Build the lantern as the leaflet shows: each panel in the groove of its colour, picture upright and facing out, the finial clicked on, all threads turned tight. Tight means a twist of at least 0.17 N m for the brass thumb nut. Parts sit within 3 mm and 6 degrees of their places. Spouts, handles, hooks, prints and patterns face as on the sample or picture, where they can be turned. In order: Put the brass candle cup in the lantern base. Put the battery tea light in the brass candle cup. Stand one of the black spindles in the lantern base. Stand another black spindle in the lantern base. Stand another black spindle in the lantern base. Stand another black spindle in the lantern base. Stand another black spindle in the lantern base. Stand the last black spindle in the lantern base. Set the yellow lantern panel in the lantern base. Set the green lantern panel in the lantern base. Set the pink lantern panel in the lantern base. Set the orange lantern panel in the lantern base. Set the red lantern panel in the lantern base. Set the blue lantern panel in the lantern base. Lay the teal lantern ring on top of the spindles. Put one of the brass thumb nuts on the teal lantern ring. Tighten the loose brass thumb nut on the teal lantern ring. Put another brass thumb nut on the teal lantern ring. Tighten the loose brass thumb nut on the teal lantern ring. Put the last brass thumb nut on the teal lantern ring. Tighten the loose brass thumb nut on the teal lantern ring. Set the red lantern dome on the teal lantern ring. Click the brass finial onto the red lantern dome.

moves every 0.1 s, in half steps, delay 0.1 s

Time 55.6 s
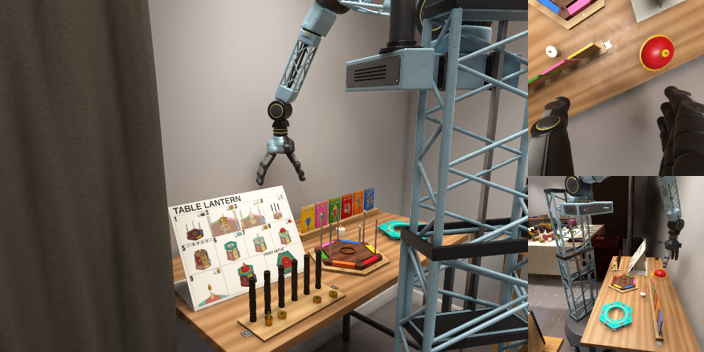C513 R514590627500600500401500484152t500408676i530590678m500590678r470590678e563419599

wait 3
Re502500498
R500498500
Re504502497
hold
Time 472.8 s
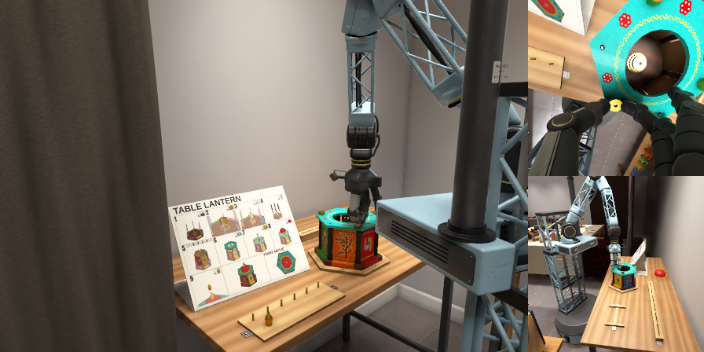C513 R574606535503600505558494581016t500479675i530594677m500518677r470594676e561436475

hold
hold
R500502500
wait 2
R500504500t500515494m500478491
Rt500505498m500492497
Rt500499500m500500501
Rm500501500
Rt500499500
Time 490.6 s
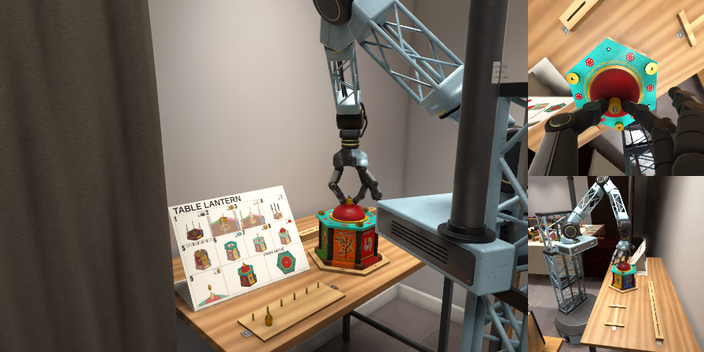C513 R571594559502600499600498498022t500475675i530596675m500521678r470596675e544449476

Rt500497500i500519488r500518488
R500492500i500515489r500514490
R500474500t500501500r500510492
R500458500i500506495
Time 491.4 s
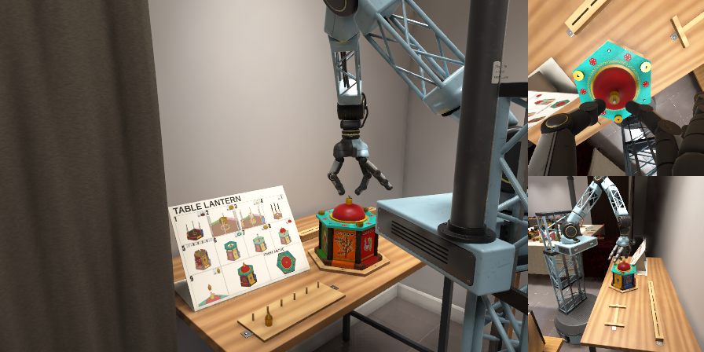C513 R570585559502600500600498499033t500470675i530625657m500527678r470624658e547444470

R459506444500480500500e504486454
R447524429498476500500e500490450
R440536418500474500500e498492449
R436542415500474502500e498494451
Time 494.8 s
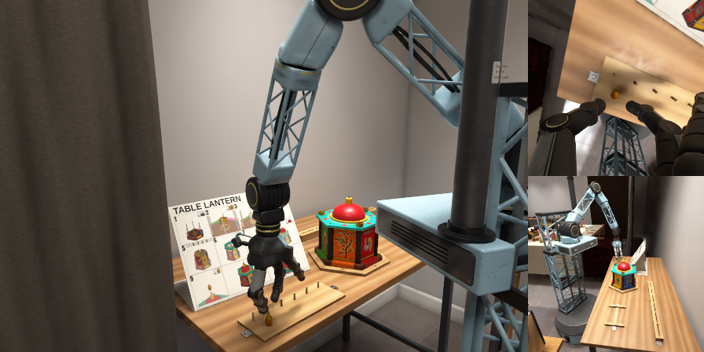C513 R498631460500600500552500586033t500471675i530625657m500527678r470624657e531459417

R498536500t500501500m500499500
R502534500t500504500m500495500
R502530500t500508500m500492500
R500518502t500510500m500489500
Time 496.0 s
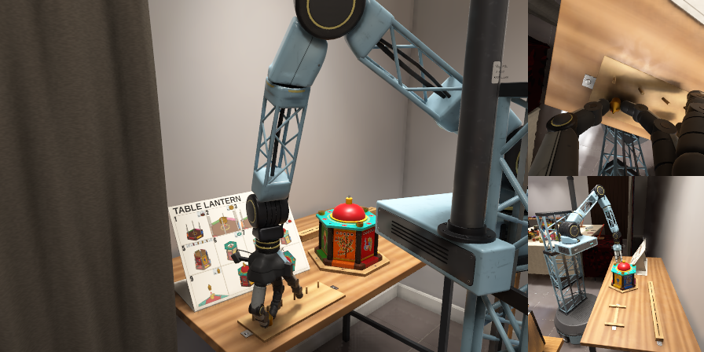C513 R498641460500600499551501586016t500478675i530617664m500517676r470615664e525466423

Ri500492505r500492505
Ri500493504r500492505
R500492500i500497502r500492505
R500478500i500495503r500492505e513490479
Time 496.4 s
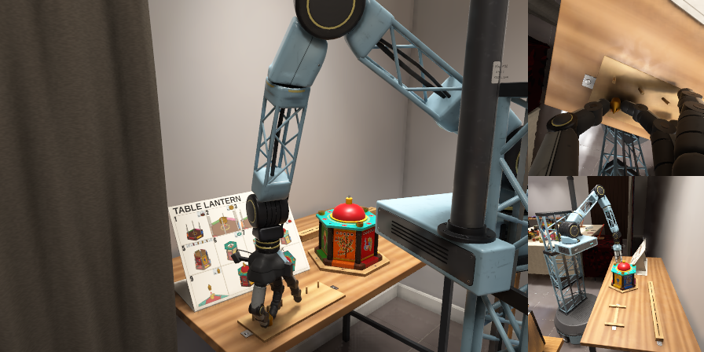C513 R498641460500600499551501586016t500478675i530606671m500518677r470606671e525466423

R500466500e519482474
R502458498i500497501e525476475
R503444504i500499501r500499500e535464480
R509424511i500498501
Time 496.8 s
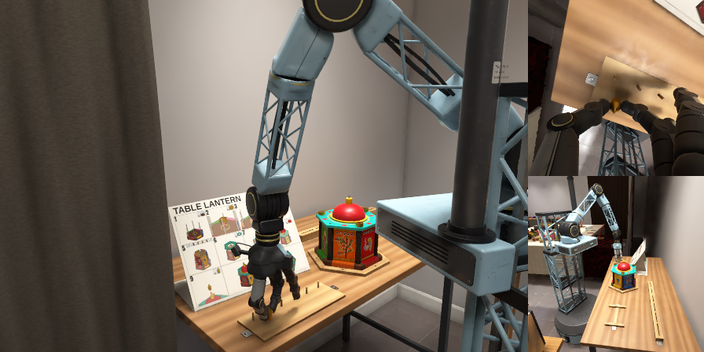C513 R498635460500600499551501586016t500478675i530602674m500518677r470598675e529462419

R517406522
R531400540i500501499r500498501
R543410560i500500499r500497501
R555424574i500499500e551448529
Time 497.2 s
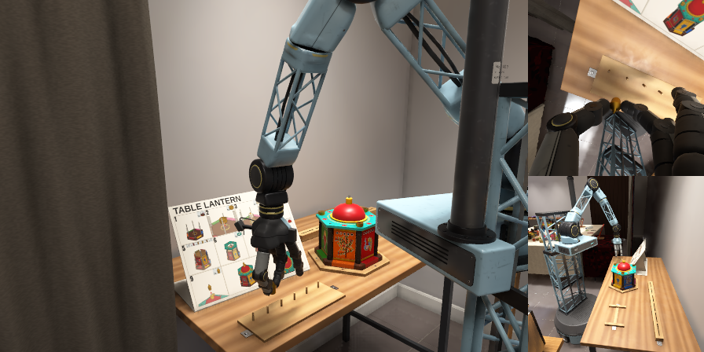C513 R501618465500600499551501586016t500478675i530600674m500518677r470598675e540450418

R562442585
R567454589i500495502
R568462596
R570464596
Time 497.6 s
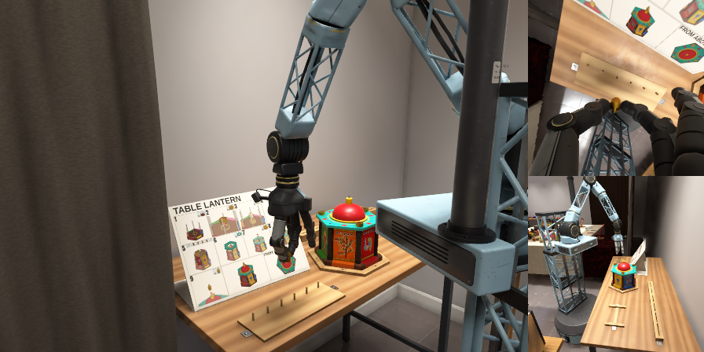C513 R513605480499600499551501586016t500478675i530599674m500518677r470595676e549441427

R569464594
R569464592e526480548
R571464594e524482545
R569464594e524484547
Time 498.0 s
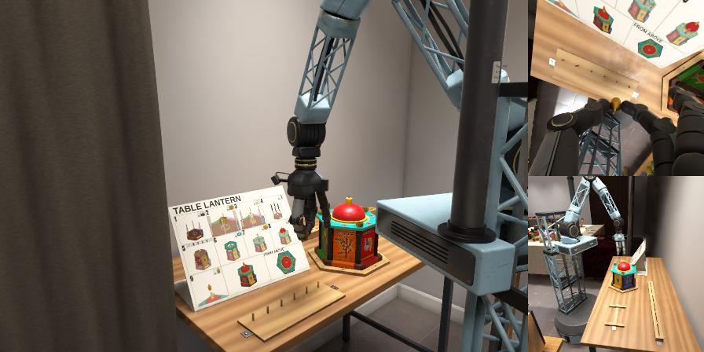C513 R526598499499600499551501586016t500478675i530596676m500518677r470595676e556435439

R569464594e524486547
R569464594e522488547
R569464594e520490547
R569462594500500500500e520492547
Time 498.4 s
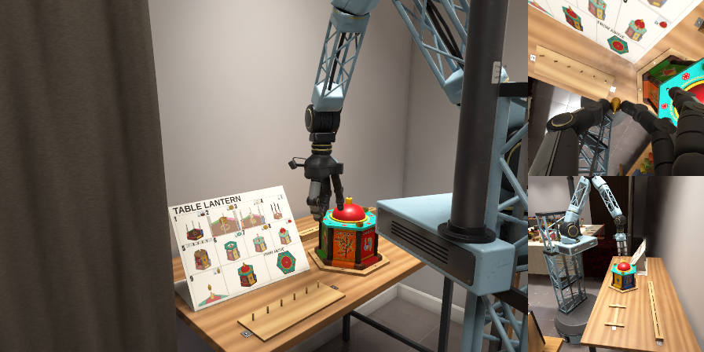C513 R540591518499600499551501586016t500478675i530596676m500518677r470595676e561432449

R571462594
R569464592
R569466594
R569468594
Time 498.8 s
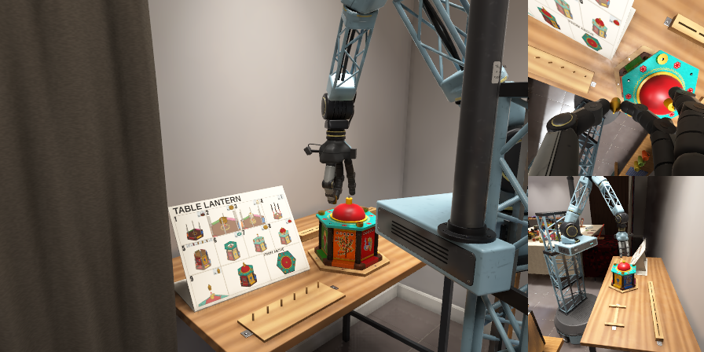C513 R554583537499600498551502586016t500478675i530596676m500518677r470595676e565430459

R567476589
R561490578e493516554
R545506560
R524520535
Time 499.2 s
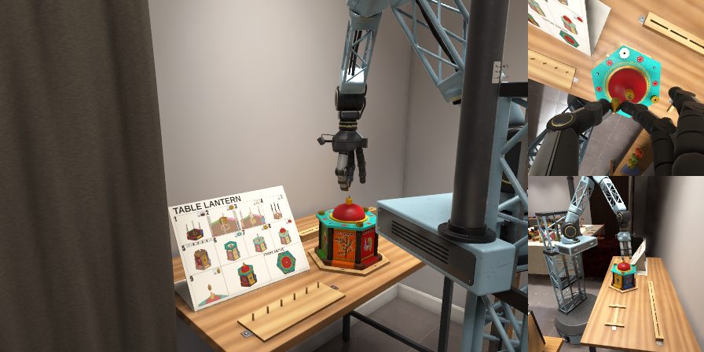C513 R567579555499600498551502586016t500478675i530596676m500518677r470595676e567432470

R510524513
hold
hold
hold
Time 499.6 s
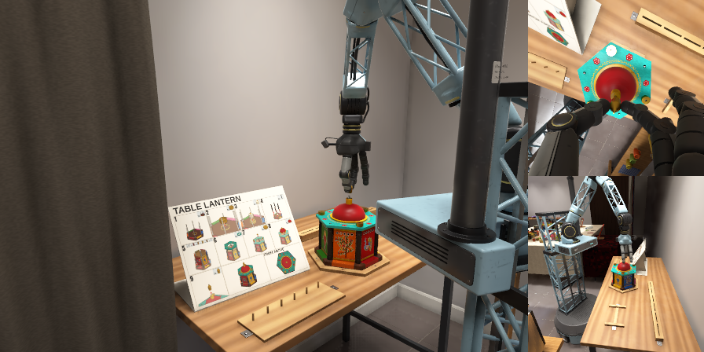C513 R570582559499600498551502586016t500478675i530596676m500518677r470595676e564434476

hold
hold
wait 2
R502504500496500503500
R502508502491500507500
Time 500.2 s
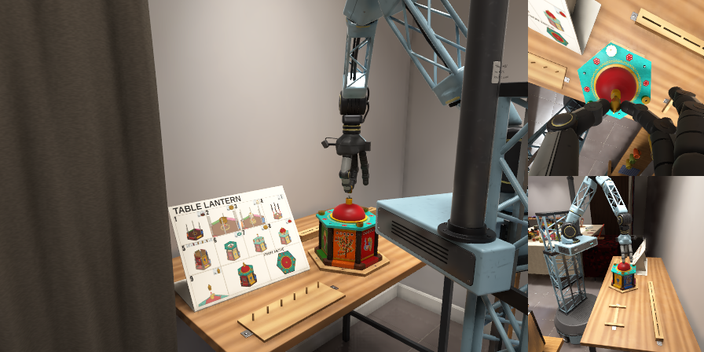C513 R570582559499600499551501586016t500478675i530596676m500518677r470595676e564434475

R504512502491500507500
R504512502493500507500
hold
hold
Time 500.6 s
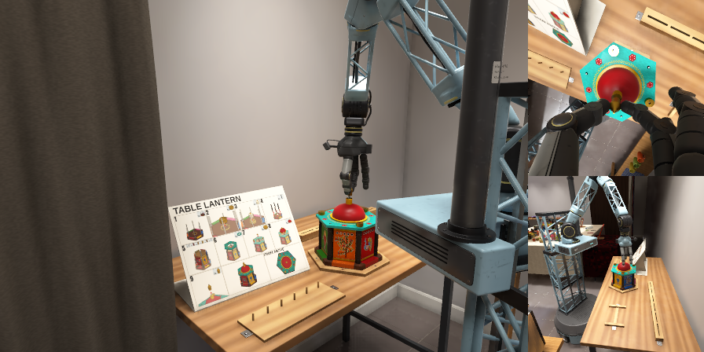C513 R570585559495600493551509586016t500478675i530596676m500518677r470595676e565435481

R500500500
hold
hold
hold
hold
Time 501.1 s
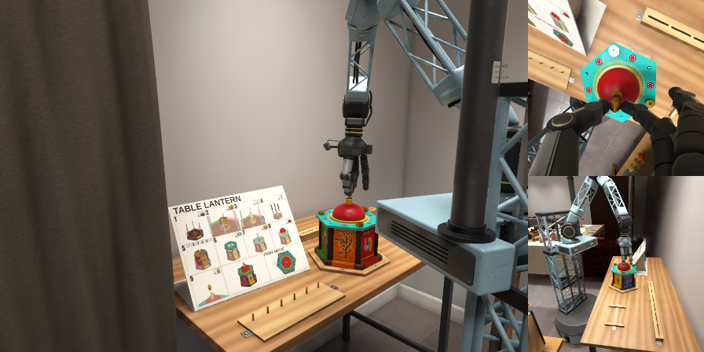C513 R571585559494600493551509586016t500478675i530596676m500518677r470595676e566436481

hold
R500500500
R500504500
R500508500
R500510500
R500512500
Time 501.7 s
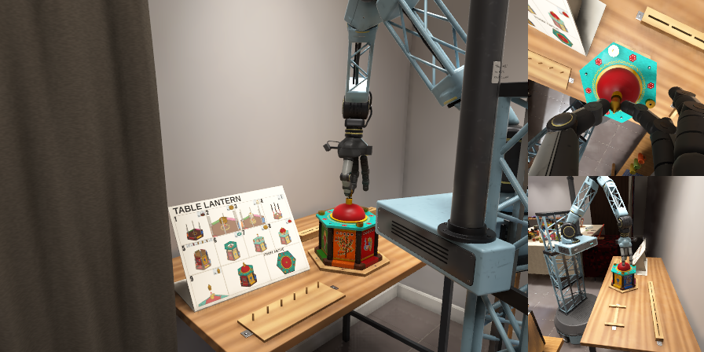C513 R570586559494600493551509586016t500478675i530596676m500518677r470595676e565436482

R500512500
R500512500t500509497i500499501m500490497
R500498500
R502498500
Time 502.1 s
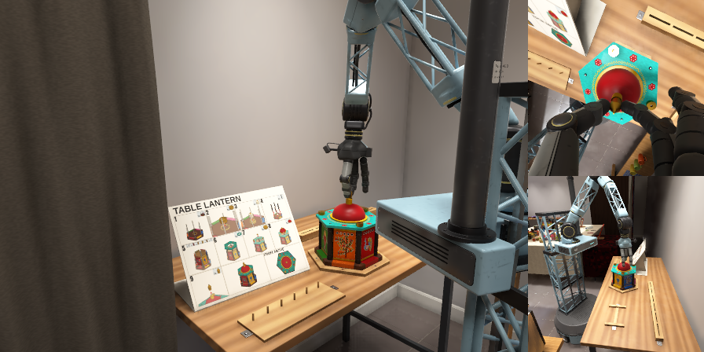C513 R570587559494600493551509586016t500478675i530595676m500518677r470595676e565437483

hold
Rt500509497m500488496
hold
hold
Rt500512496i500502499m500483494r500502499
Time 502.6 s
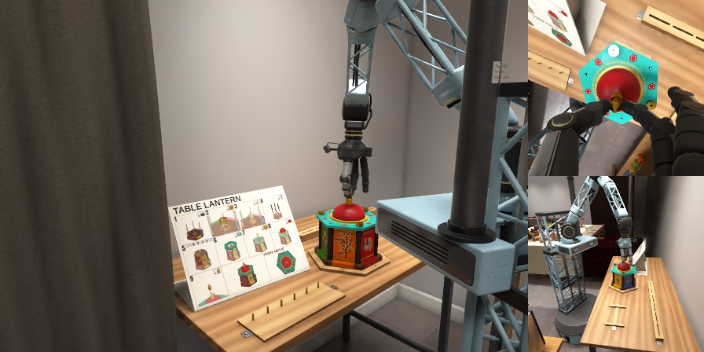C513 R570587559494600493551509586016t500479675i530595677m500518678r470595676e565437483

R502502500t500523490i500505497m500468485r500505498
R502504500t500532483i500504498m500455473r500504498
R500506500t500533483i500501499r500501500
R500508500i500498501m500455473r500498501
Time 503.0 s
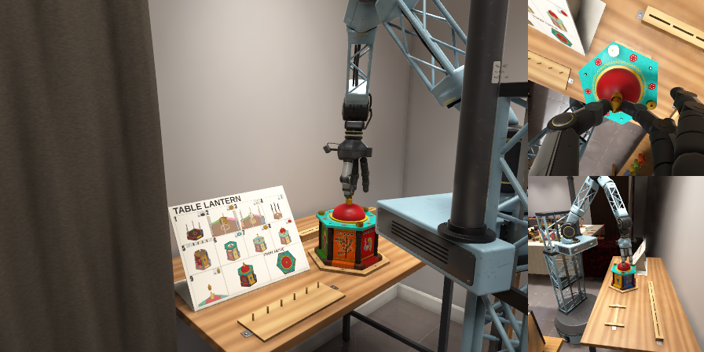C513 R570587559494600493551509586013t500480675i530598675m500516677r470599675e565437483

R502510500i500497501r500497501
R502512500t500532483r500497501
R502514500
hold
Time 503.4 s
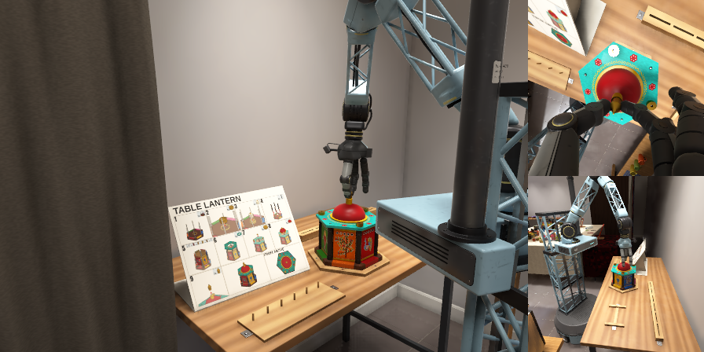C513 R570588559494600493551509586013t500480674i530595676m500516677r470595676e565437483

Rt500531484i500499501m500454471
hold
R502512500500500498500
hold
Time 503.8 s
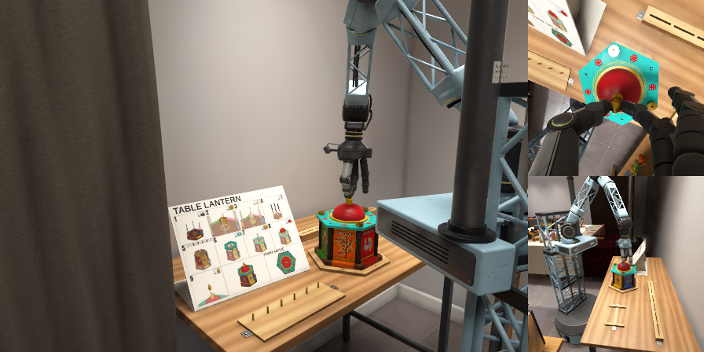C513 R570588559494600492551510586013t500480674i530595676m500517677r470595676e565437484

hold
R502510500
R502506500
R502504500
R502502500
R502500500
R502496500
R502494500
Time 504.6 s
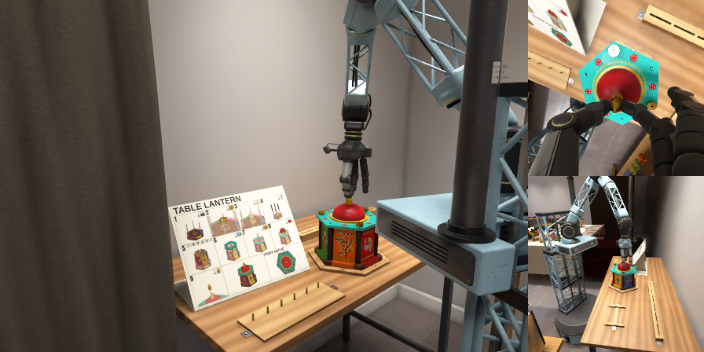C513 R570588559495600492551510586013t500480674i530595677m500517677r470595676e565437483

R502492500
hold
hold
hold
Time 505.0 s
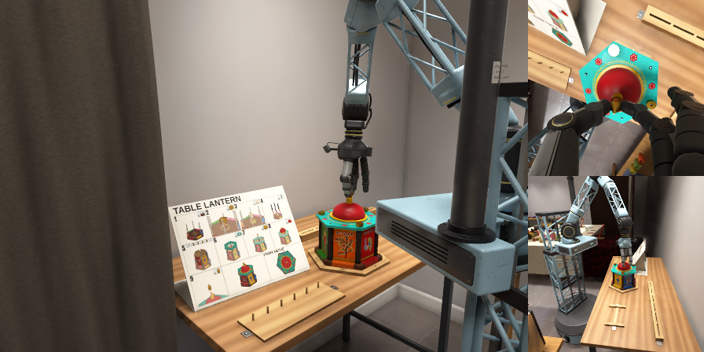C513 R570587559495600492551509586013t500480674i530595677m500517677r470595676e565436483

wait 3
R500502502
hold
R502502500
R502500500
R502500500
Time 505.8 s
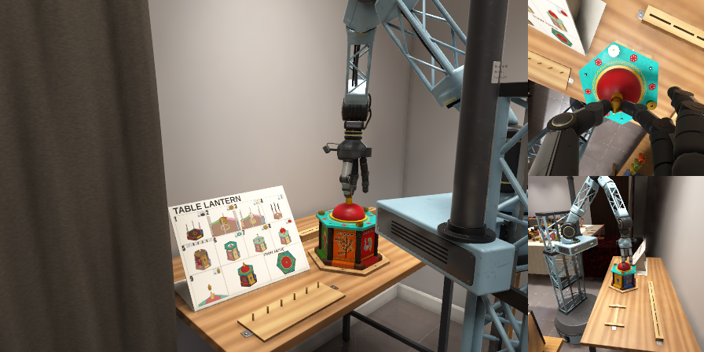C513 R570587559495600492551509586013t500480674i530595677m500517677r470595676e565437483

hold
hold
R502500500t500516493m500474488
R502502500t500499500m500499500
Rm500500501
